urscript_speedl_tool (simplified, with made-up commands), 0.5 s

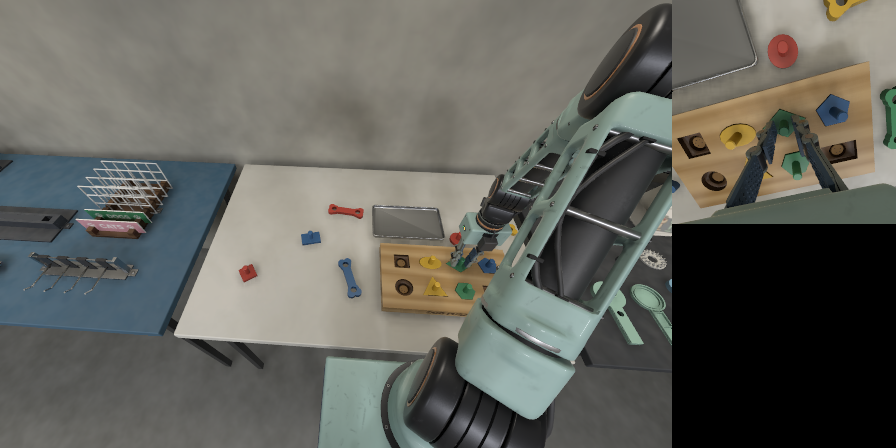R 369 692 404, 0 100 0, 100 0 -7, 28. Base. Camera 751, 0 79 61, 100 0 0

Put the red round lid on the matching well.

speedl(in_tool([0.078, 0.018, -0.102, 0.00, 0.00, 0.00]), a=5)
rq_move(159)
set_base([0.000, 0.000, 0.000])
